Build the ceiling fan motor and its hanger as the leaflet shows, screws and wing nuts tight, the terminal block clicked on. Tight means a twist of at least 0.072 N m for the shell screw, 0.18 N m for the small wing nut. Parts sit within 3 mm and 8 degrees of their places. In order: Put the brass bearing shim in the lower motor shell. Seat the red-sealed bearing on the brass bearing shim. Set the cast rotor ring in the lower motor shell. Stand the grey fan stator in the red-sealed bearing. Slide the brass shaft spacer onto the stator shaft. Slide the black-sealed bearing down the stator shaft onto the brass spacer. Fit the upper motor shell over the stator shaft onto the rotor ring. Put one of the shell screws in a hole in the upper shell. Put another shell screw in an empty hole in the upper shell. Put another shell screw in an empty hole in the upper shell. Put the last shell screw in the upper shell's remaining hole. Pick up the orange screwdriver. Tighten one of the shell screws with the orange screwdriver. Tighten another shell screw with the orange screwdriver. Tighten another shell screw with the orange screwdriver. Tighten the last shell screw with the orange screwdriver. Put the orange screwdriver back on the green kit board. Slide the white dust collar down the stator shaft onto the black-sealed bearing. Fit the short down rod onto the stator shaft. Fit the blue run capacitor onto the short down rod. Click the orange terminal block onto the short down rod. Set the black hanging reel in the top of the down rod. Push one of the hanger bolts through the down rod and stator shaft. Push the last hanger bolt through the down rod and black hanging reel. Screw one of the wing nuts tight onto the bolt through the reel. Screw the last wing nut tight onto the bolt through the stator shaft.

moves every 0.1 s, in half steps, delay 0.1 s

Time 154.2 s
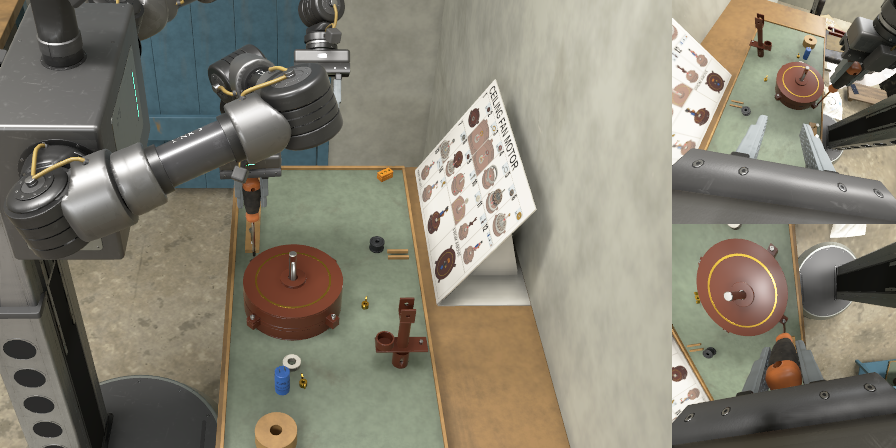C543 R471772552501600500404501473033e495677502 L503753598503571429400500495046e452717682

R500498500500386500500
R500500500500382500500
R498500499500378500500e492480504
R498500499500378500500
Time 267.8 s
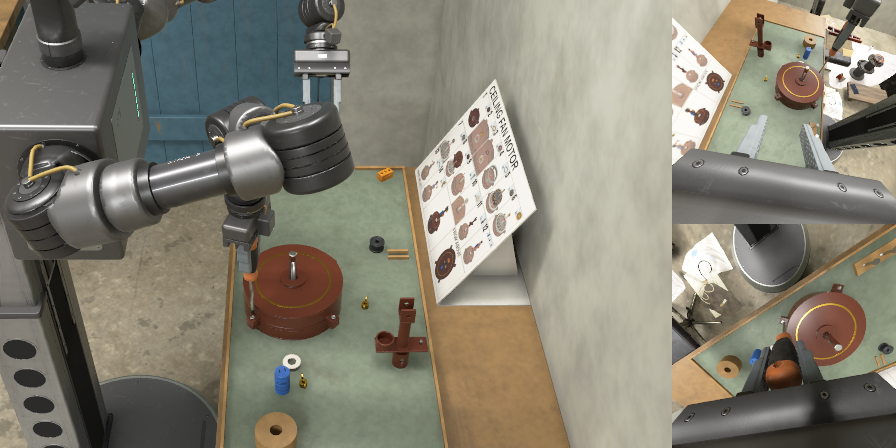C543 R473772514501600500512500599032e499671469 L503753598503571429400500495046e452717682

hold
hold
R499500502500500500500
hold
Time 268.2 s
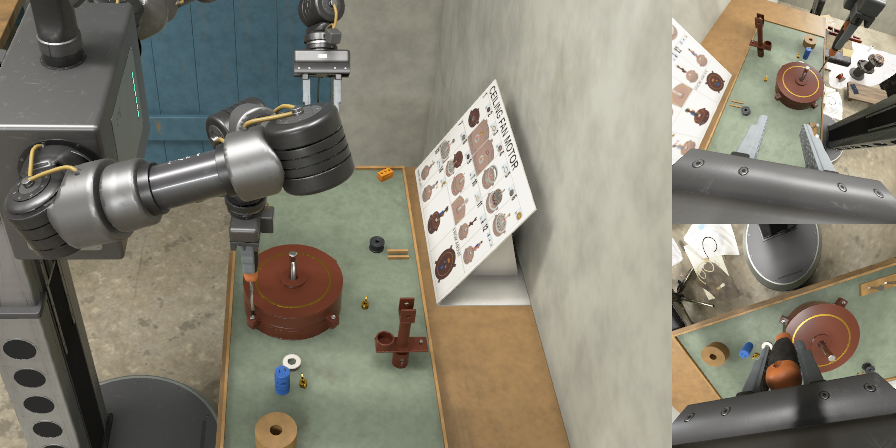C543 R473772514501600500503500600032e499671469 L503753598503571429400500495046e452717682

R498500499
R499506497
R501510498500506500500
R500508500500536500500
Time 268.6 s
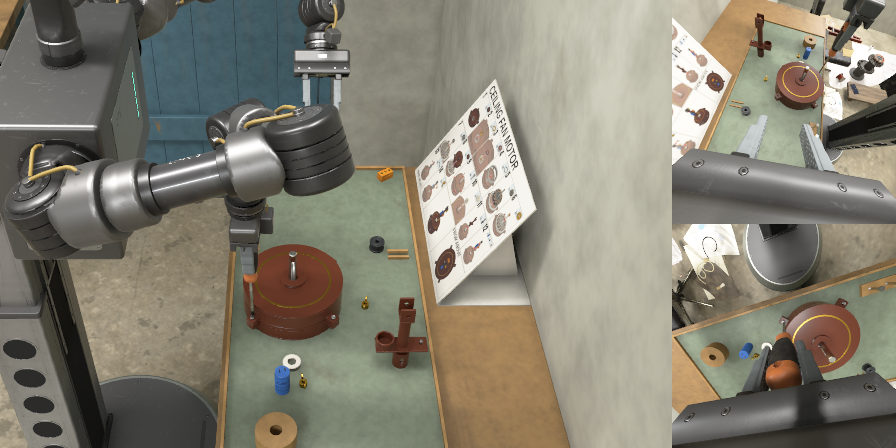C543 R473773514501600500505500600032e499672470 L503753598503571430400500495046e452717682

R499504502500574500500
R499502502500600500500e499496504
R500502500502616501500
R500502500503622499500e498496499
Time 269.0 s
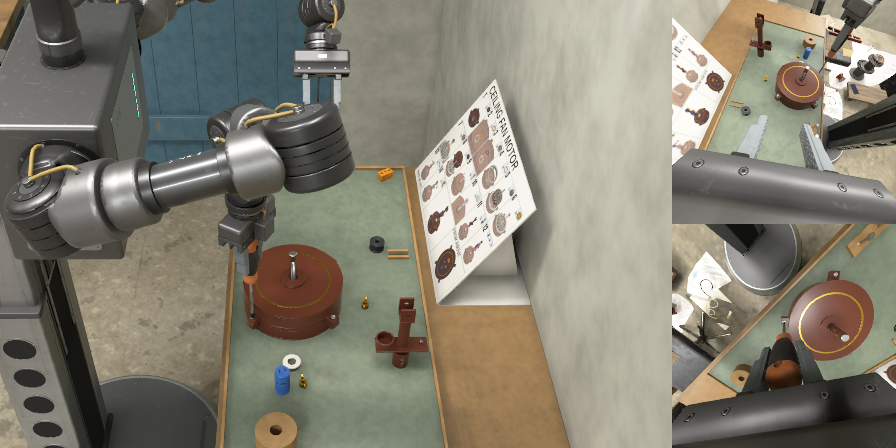C543 R473773514501600498566501576032e499672471 L503753598503571429400500495046e452717682

R500502500501622498500
R499502502500622500500e497494503
R500502500500622500500
R500502500500622500500e498494499
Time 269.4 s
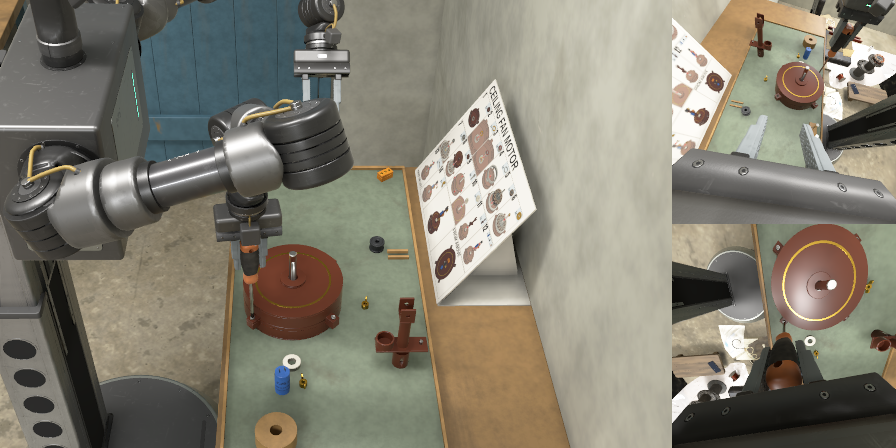C543 R473773514500600498600500497032e498670471 L503753598503571430400500495046e452717682

R500502500503624499500
R500502500501624498500
R500502500500624500500e498496499
R499502502500622500500
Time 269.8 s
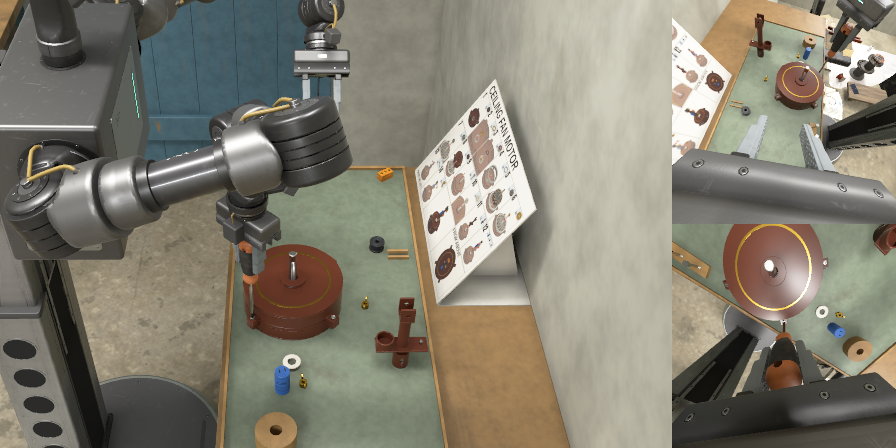C543 R473773514499600499559500419032e498669471 L503753598503571430400500495046e452717682

R499502502500620500500
R500502500502622501500e497500497
R500504500502622501500
R500504500502622501500e496494499
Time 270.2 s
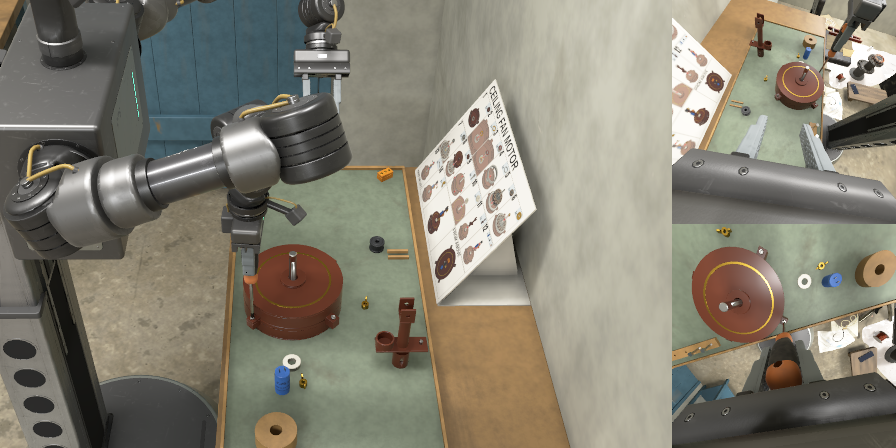C543 R473773514499600500473500404032e497668471 L503753598503571429400500495046e452717682

R499504502502620501500
R499504502500622500500
R499504502500620500500
R499504502502610501500e499498502
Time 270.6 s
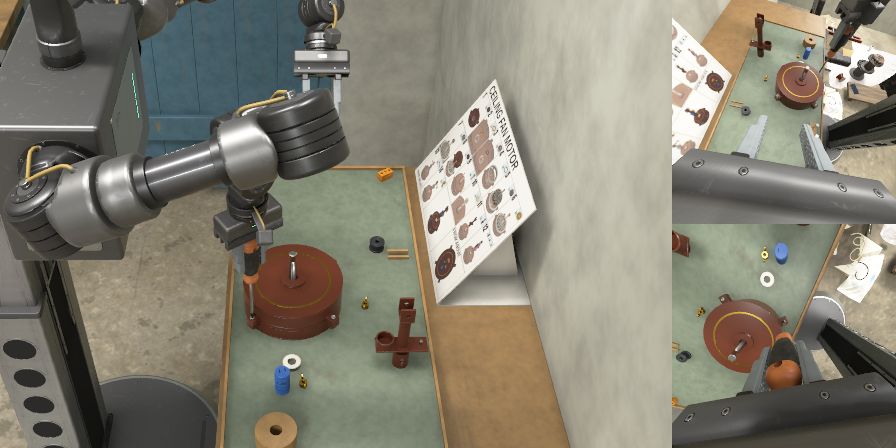C543 R473773514500600500408500460032e497667471 L503753598503571429400500495046e452717682

R500502500503592499500
R499496502503554499500
R499490502502514501500
R499490502502466501500
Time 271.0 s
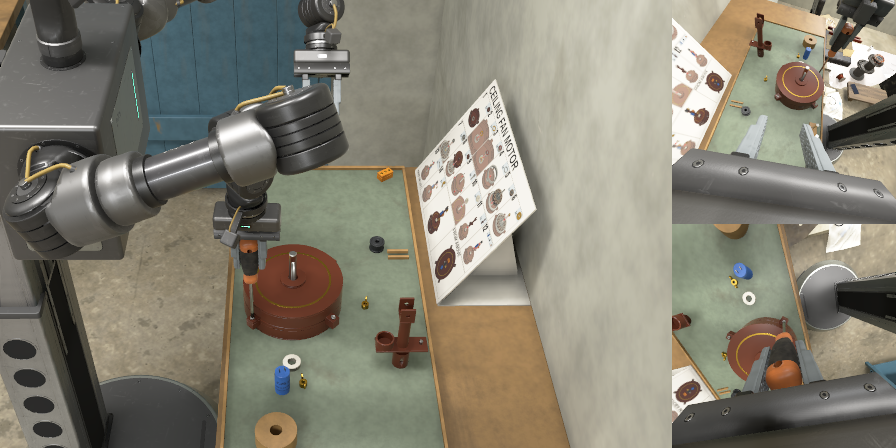C543 R473773514500600501400500501032e496665472 L503753598503571430400500495046e452717682

R500494500502426501500
R501498498500398500500e501504496
R501500498500386500500
R498500499500380500500
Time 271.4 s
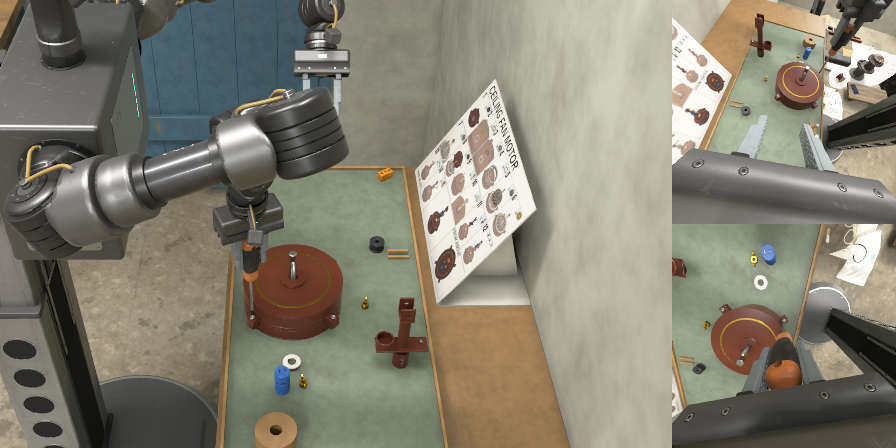C543 R473772514499600501421500439032e497666470 L503753598503571430400500495046e452717682

R497500501500378500500e502504501
R500500500501378498500
R500498500501378498500
R500498500500378500500e502504501
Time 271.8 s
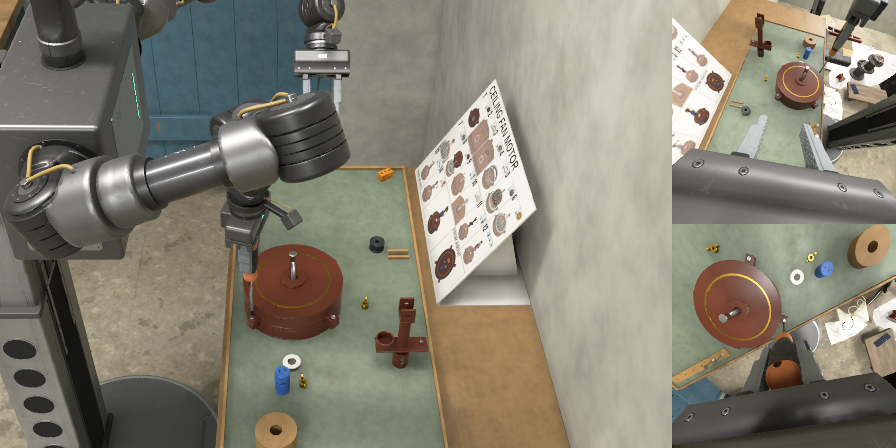C543 R473772514499600500499500400032e497668470 L503753598503571429400500495046e452717682

R501500498500378500500
R501500498500378500500e502504501
R500500500500380500500
R499500502500378500500e501502504
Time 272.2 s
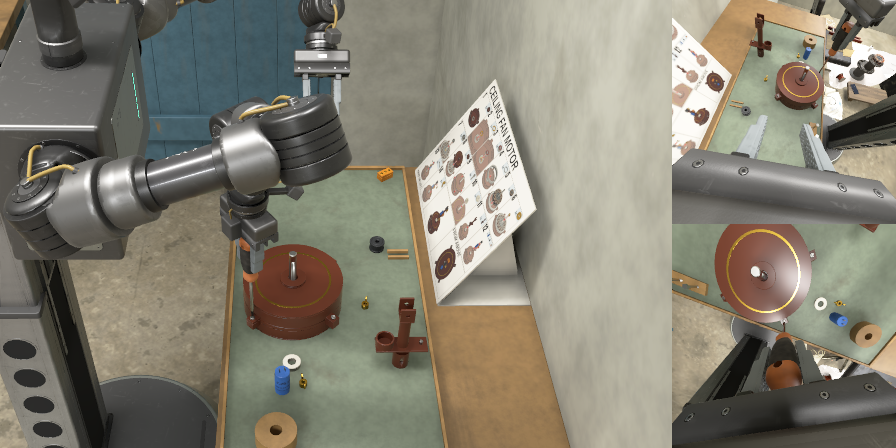C543 R473772514499600499577500436032e498669470 L503753598503571430400500495046e452717682

R498500499500378500500
R499498497500380500500
R500500500500380500500e503504499
R500500500500378500500
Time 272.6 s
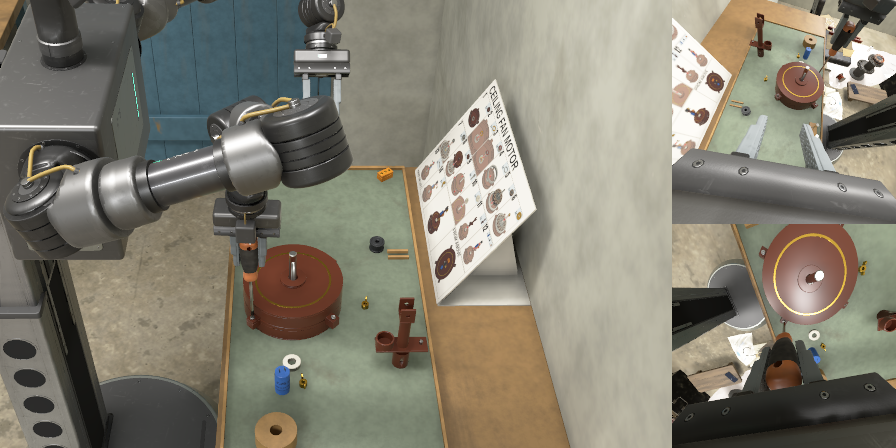C543 R473772514500600499598500520032e498670471 L503753598503571429400500495046e452717682

R500500500500378500500
R500498500500378500500e503504497
R500500500500382500500
R498500499500390500500
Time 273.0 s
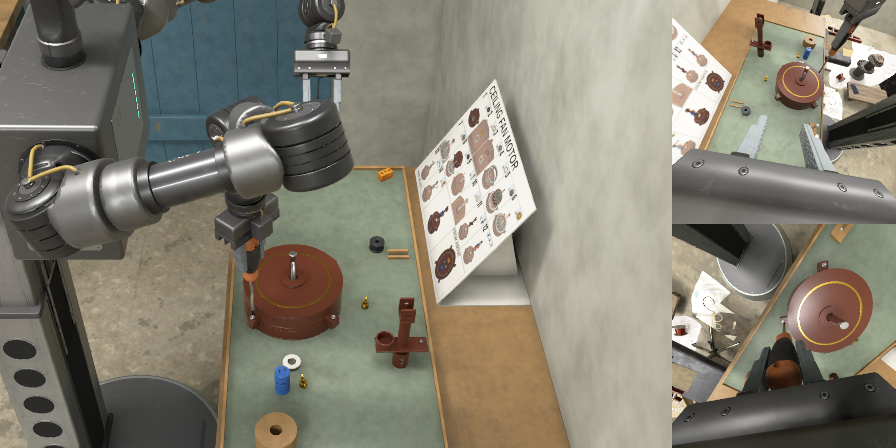C543 R473772514501600500546500589032e499671470 L503753598503571429400500495046e452717682

R498500499499406502500e502506494
R501498498500444500500
R501498498500480500500
R500500500
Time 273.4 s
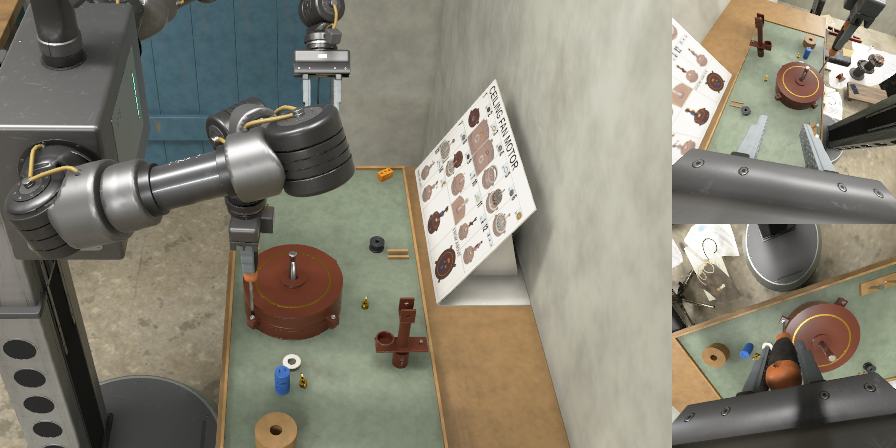C543 R473772514501600500503500600032e499672469 L503753598503571429400500495046e452717682

hold
hold
R500506500
R498512499500504500500
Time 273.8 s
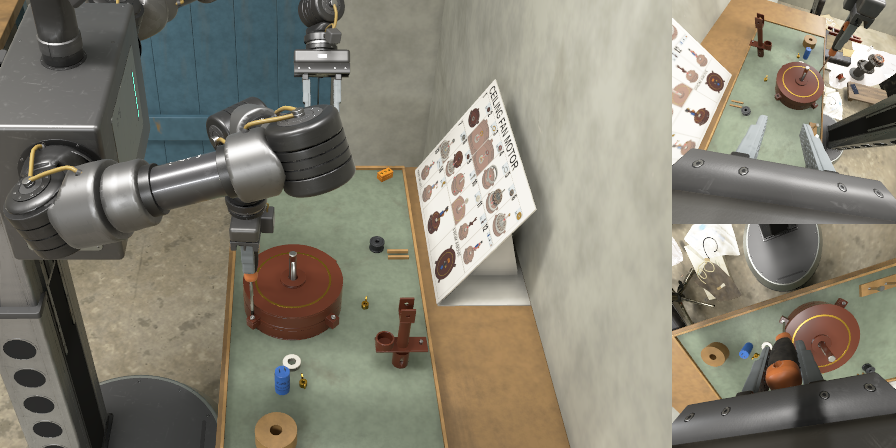C543 R473773514501600500503500600032e499672469 L503753598503571429400500495046e452717682

R498508499500530500500
R499504502501562498500
R502502501500586500500e497494503
R502502501502598501500
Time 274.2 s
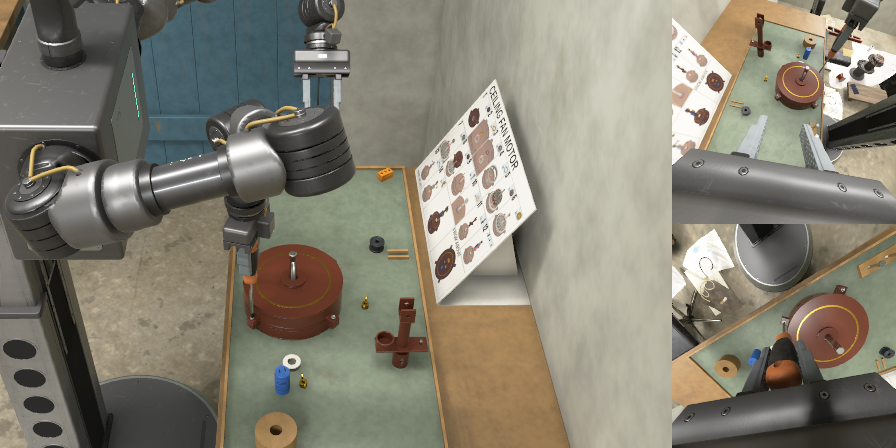C543 R473773514501600499541501591032e499672471 L503753598503571430400500495046e452717682

R500502500503602499500
R500502500501602498500e498494506
R500502500500602500500
R500502500500604500500
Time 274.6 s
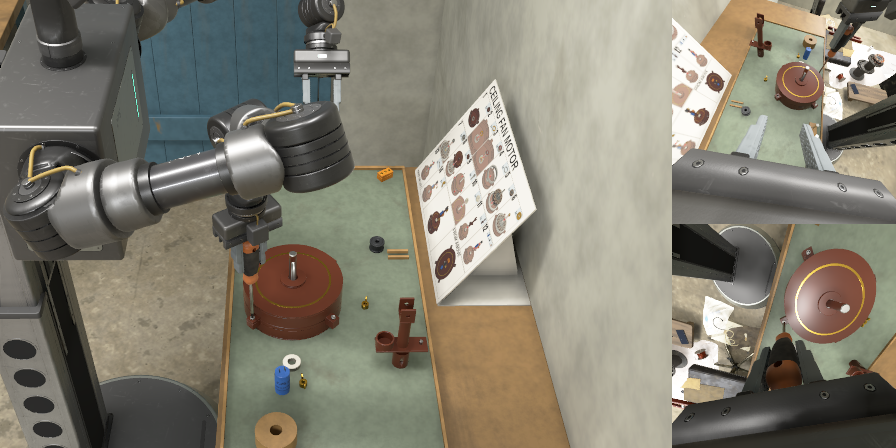C543 R473773514500600498592500539032e499671471 L503753598503571430400500495046e452717682

R500502500500602500500e497496503
R500502500500602500500
R500502500501602498500
R498502499501602498500e500496500
